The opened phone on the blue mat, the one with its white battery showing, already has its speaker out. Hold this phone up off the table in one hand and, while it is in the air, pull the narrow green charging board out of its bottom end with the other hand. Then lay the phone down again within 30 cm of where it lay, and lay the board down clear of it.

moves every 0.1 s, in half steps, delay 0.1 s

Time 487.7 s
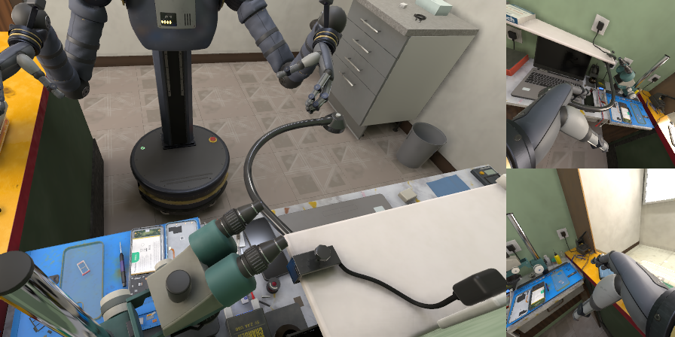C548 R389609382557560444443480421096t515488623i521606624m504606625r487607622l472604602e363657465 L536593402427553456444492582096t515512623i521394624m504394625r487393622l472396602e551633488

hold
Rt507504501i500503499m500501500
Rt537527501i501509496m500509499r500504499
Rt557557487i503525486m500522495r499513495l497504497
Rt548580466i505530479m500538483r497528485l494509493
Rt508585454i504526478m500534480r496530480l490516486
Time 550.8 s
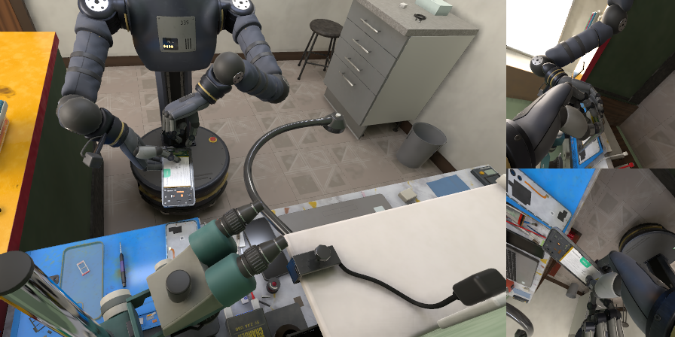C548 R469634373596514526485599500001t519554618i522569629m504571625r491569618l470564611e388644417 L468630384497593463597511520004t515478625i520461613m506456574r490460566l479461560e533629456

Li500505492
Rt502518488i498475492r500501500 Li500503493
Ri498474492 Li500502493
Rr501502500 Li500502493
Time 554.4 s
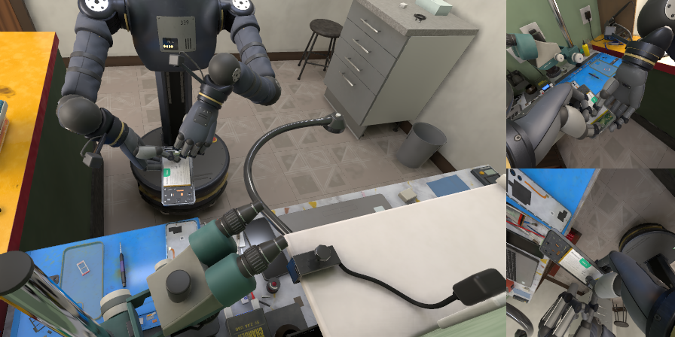C548 R469634373596514526485599500001t519554618i522569629m504570626r491569617l470564611e388644417 L470629375464593502508501600000t515478625i519469583m506456574r490460566l479461560e527630454

Rt502518488i498474492m500500499r500503500
Rt501518488m500500498
Rm500500497r501503501
Rt503520487i499477494m500500497r500496499
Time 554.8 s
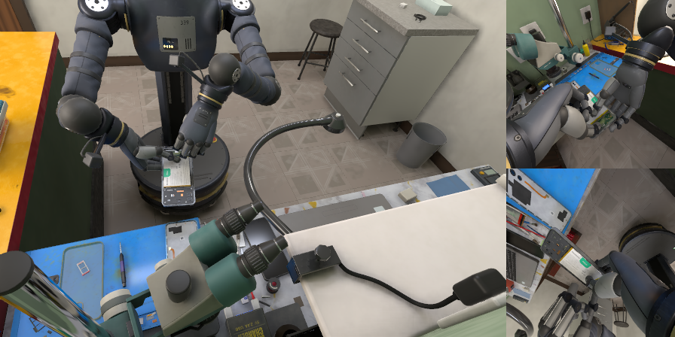C548 R469634373596514526485599500001t518554618i521569628m504570625r491571617l470564611e388644417 L470629375464593502508501600000t515478625i519469583m506456574r490460566l479461560e527630454

hold
Rt503519488i498475493m499499501r500499500
Rm499498503 L499502501497500497500
Rm499499503r501501500 L499506504493502496500
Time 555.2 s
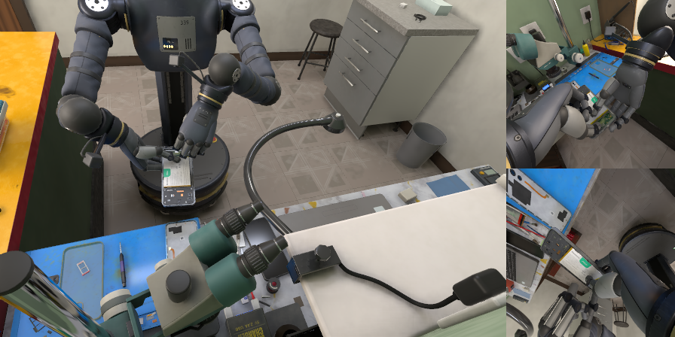C548 R469634373596514526485599500001t519554618i521569629m504571624r491569617l470564611e388644417 L470629375464593502508501600000t515478625i519469583m506456574r490460566l479461560e527630454

Rt503520487i499477494m500499501r500497499 L500512506490502496500
L500516506490502496500
Rt503518488i500475493m500500499r500501500 L499516504
Ri500474492m500500499r501503501 L499512501
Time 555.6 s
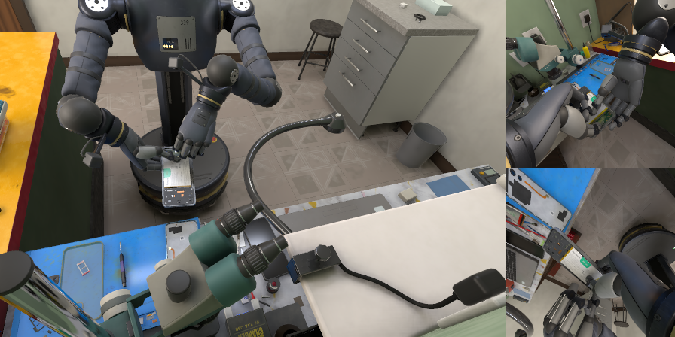C548 R469634373596514526485599500001t518554618i521570629m504570626r490568617l470564611e388644417 L470632375467594496510508599000t515477625i519469583m506456574r490460566l479461560e528634455

Rm500499498 L499510501t503501500
Rm500498498r501499500 L500508503t510502500
Rm500496498 Lt515502499
Rt503519488m500495499r500497499 Lt514503499
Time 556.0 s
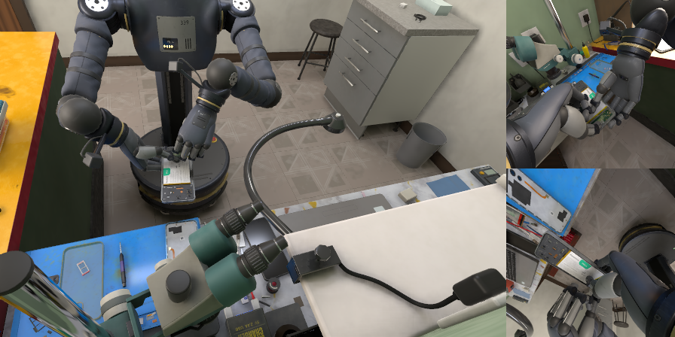C548 R469634373595514526485599500001t518554618i523568628m504571625r491572618l470564611e388644417 L470634376467594496510507599000t521477624i519469583m506456574r490460566l479461560e528635456

Rm500494500 Lt512503499
Rm499493501 Lt505503500
L499498501500498497500t497503501
Ri497475492r500500499 L499486501500492494500t484500501
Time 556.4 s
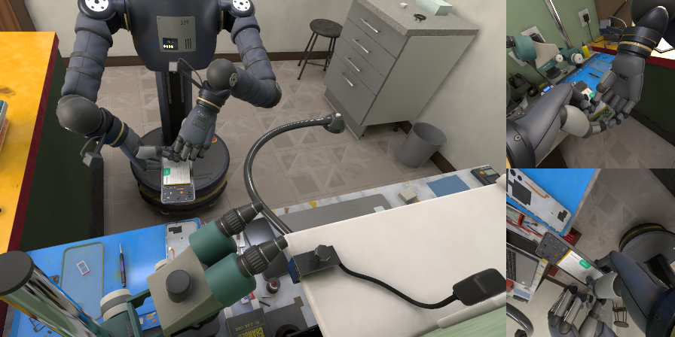C548 R469634373596514526485599500000t518553619i523568628m504569626r491570617l470564611e388644417 L470634376467594496510507599002t534479623i519469583m506456574r490460566l479461560e528634456

Ri497474492m499495498r501501500 L499476501500486489500t479498500
Rt502519488m500497496r501502500 L499478501499480482500t481497499
Rt503521487i499478494m500499496r500496499 L501484501499474476500t490497499
Rm501501496 L503490500500472472500t500497500
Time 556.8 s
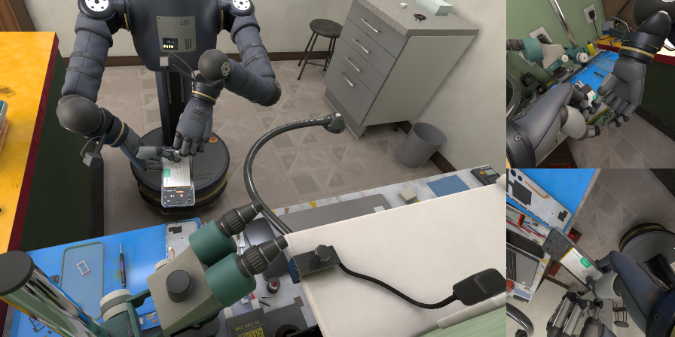C548 R469634373596514526485599500000t519553619i521569628m504568624r491571617l470564611e388644417 L470630376478597493499507600003t512480624i519469583m506456574r490460566l479461560e526629453

Rt503520487m501502498 L501494501500472472500t506499500e490452482
Rt502519488i499475493m501502501r501501501 L501498501499472473500t503500500e500438483
Rm500502504r501502501 L504498501499472473500t499500500e496438484
Rm500500504 L504498501499476476500t497500500e485448484
